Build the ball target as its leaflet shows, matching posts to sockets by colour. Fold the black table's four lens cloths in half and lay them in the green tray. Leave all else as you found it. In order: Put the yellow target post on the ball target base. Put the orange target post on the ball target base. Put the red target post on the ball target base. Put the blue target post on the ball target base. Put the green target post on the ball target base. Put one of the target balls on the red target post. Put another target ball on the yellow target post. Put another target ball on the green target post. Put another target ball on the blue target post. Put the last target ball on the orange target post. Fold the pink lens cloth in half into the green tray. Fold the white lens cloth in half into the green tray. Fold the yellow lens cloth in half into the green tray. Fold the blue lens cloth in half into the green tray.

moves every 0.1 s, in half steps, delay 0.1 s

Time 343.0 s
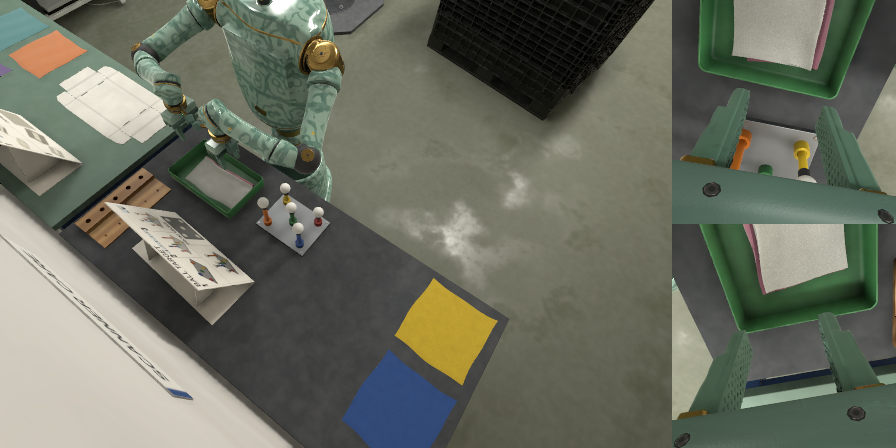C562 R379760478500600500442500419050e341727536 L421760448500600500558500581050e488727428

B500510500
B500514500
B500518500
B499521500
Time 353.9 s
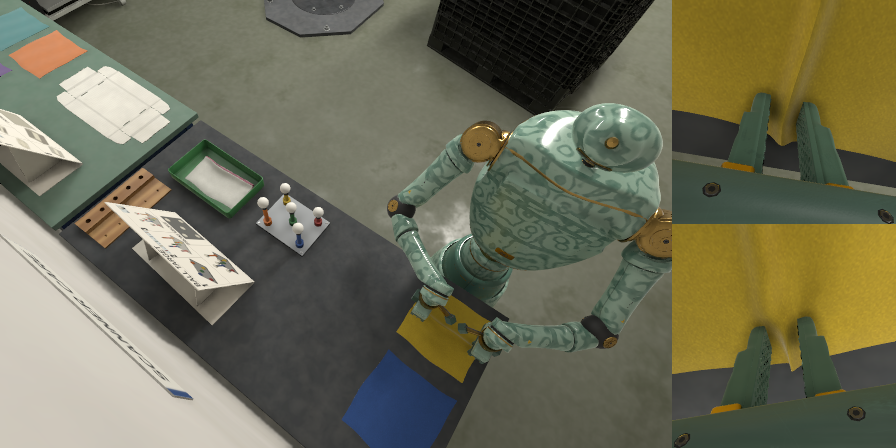C562 R583808334500600499441499419021e564757404 L625809305500600501559499581021e697759309

hold
hold
hold
R502506502502500498494 L502506498500498500494
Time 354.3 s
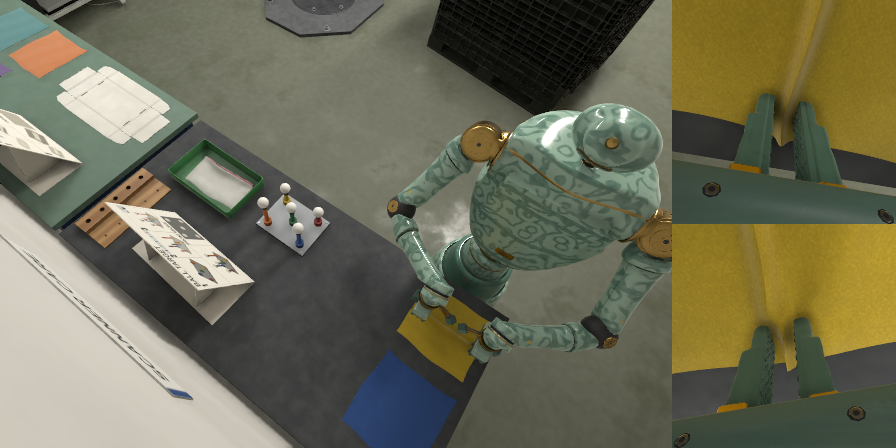C562 R583808334499600500441499419016e564757404 L625809305500600501559499581015e697759309

hold
L502506498498500500500
hold
R500506502500500500497 L502504500500500500497
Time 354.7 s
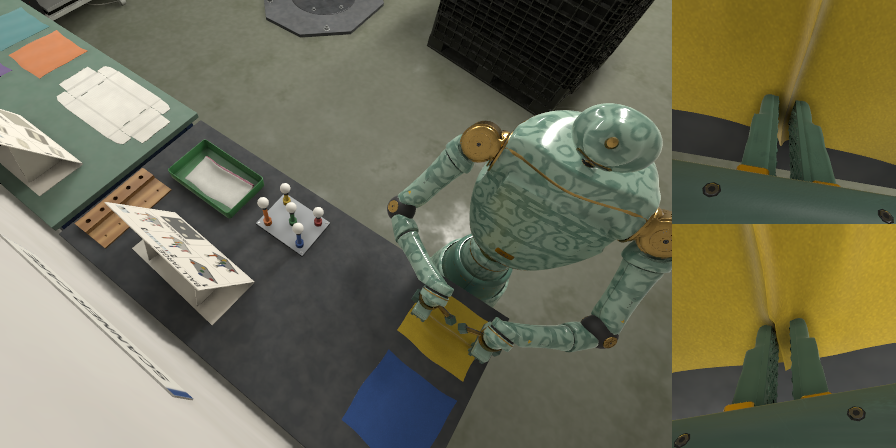C562 R583808334500600500441500419011e564757404 L625809305500600500559500581010e697759309

R500506502500500500504
L500506498500500500503
R502506502502500500490
L500506498500500500495
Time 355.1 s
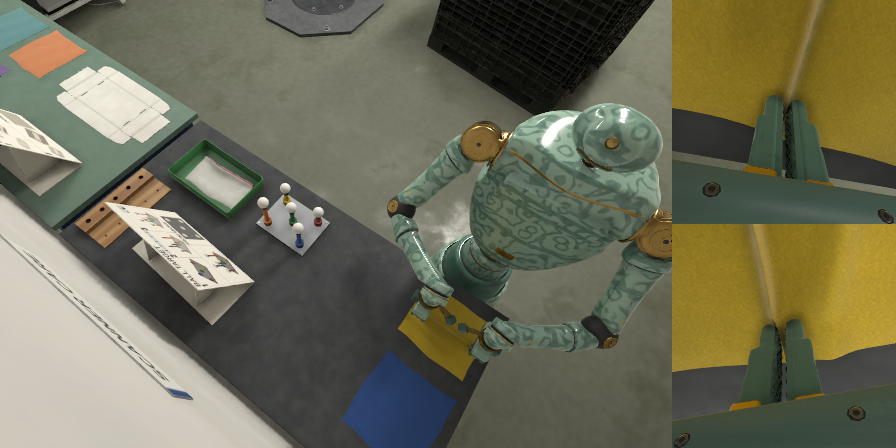C562 R583808334500600500441499419002e565757404 L625809305500600500559500581004e697759309

L500504498
hold
hold
hold
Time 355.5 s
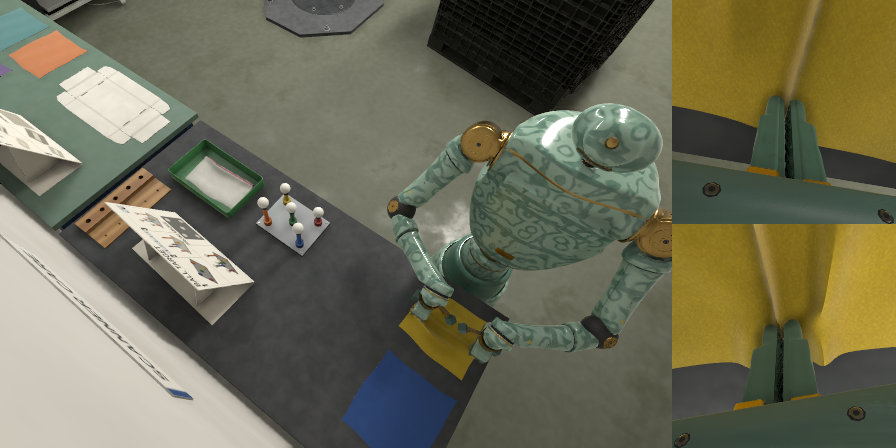C562 R583808334500600500441500419002e565757404 L625809305500600500559500581002e697759309

L502506498
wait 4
R502490502 L502490498
R502474502 L502474500
R498454502500500500500 L500454500
R498442502 L500442500
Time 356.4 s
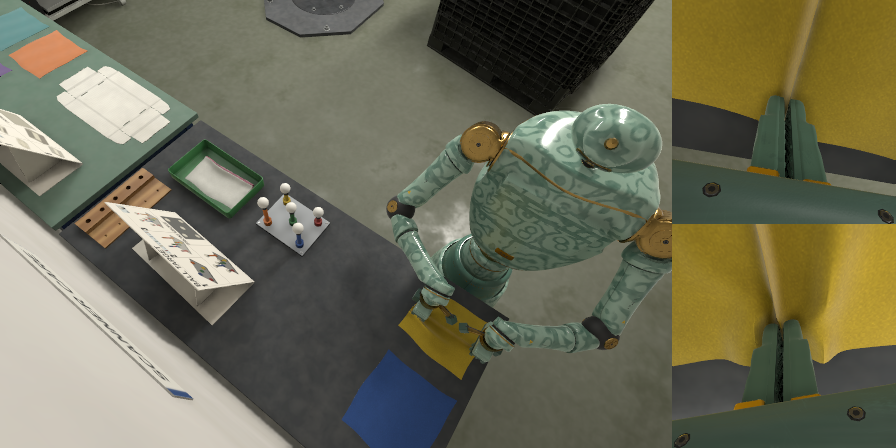C562 R583806334500600500441500419002e564757404 L625807305500600500559500581002e697759308

R500438502 L502438500
R500440500 L502438498
R498440500 L502440500
R498438500 L500438500
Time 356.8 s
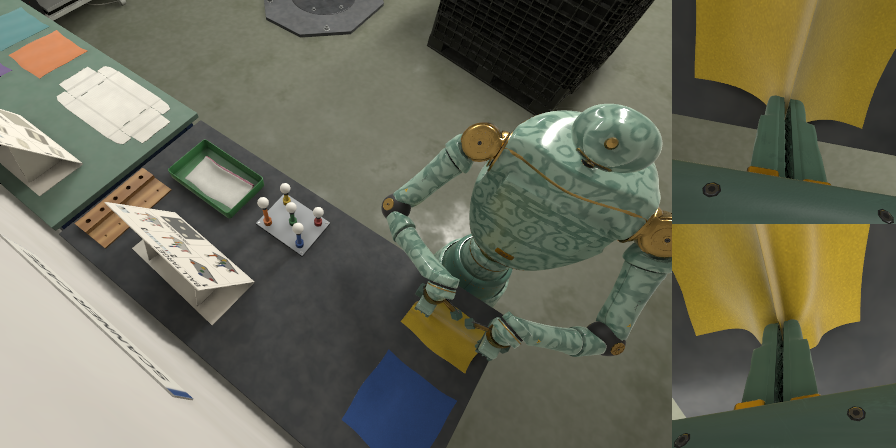C562 R583792334500600500441500419002e557749401 L625793305499600500559500581002e696752301

R498438500 L500440498
R494440497e477462480 L499440496e487460469
R491444492e481462478 L494444491
R488448486e484460475 L491446484
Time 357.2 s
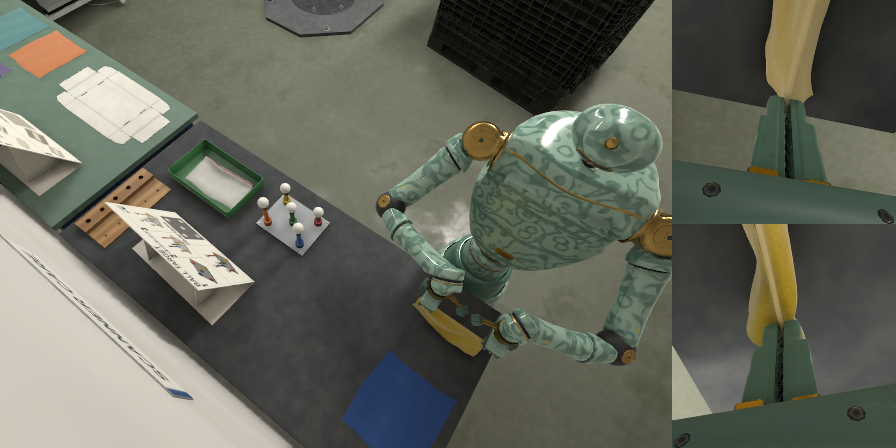C562 R583779334500600500442500419002e552741397 L625780305499600500559500581002e693744294

R484452477e486462473 L484450475e483450471
R479456470e491464470 L481456468e481446470
R474460463e495468471 L476460463
R470464460e501472470 L472464461
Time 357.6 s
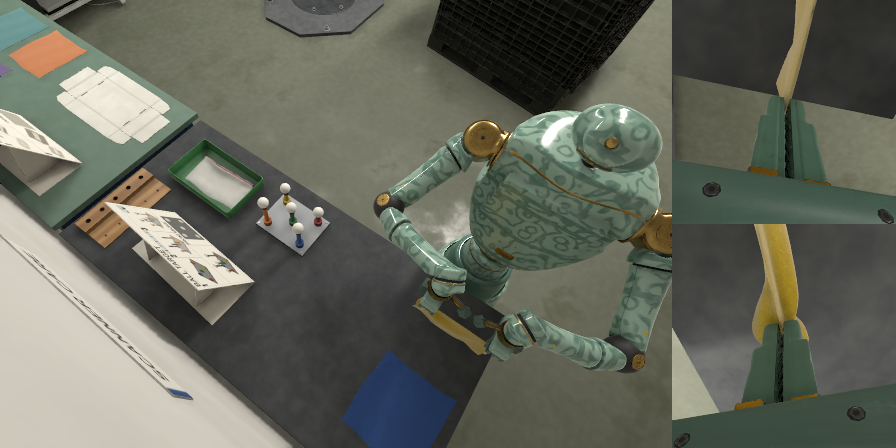C562 R579769328500600500442500419002e550734391 L621771299500600500559500581002e689734289

R467470458e505478470 L471470458
R467476456e510482469 L470476454
R466482453500500502500e514488468 L468480452
R466486453e516488466 L466484451
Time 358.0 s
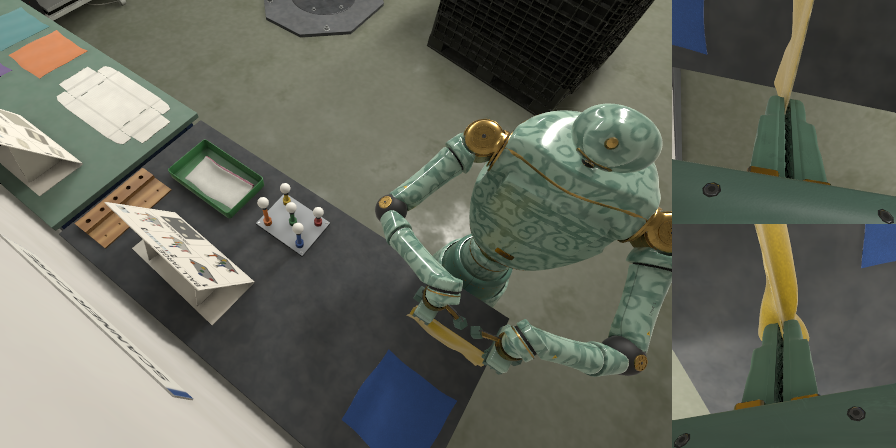C562 R573764321501600500442501419002e551730386 L616765292500600501559499581002e685731289

R467492456e513484470 L468490454
R469492460e509478473 L471492458
R475494469 L477494468
R482496476 L484496477
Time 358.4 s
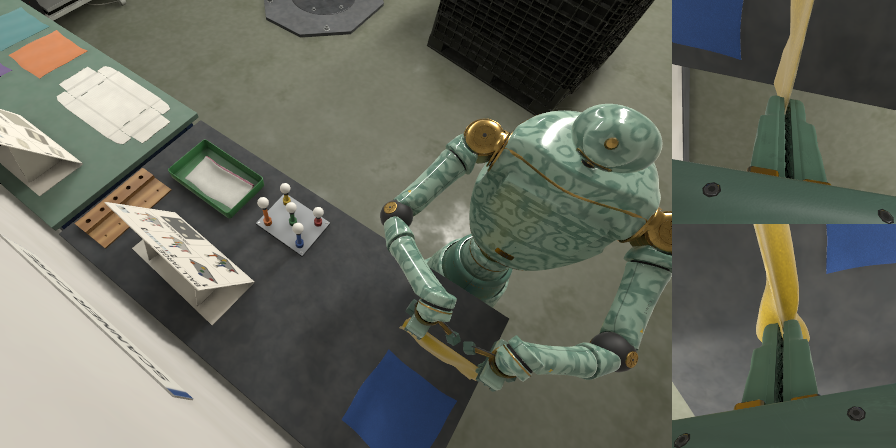C562 R567762311501600501442501419002e554727380 L609763282500600501559499581002e678728291

R490498488 L492496486
hold
hold
hold
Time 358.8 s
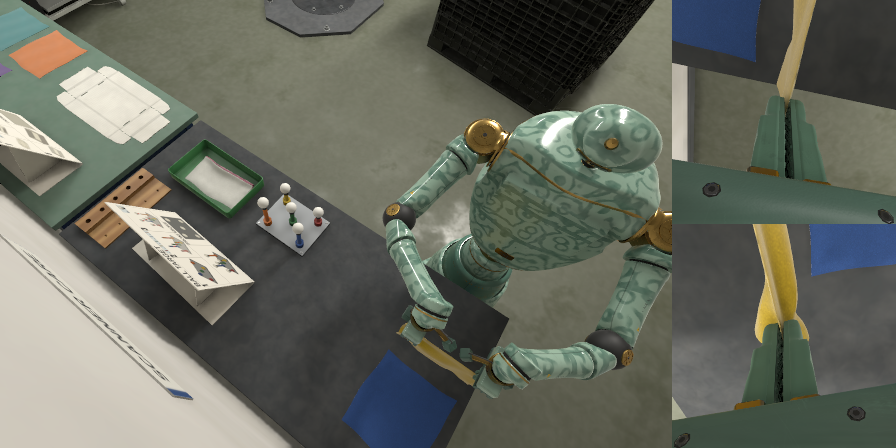C562 R564761308500600500442500419002e555726378 L607762279500600500559500581002e675727292

R500500500
hold
hold
R502500500 L500500502
R504500499 L497500504
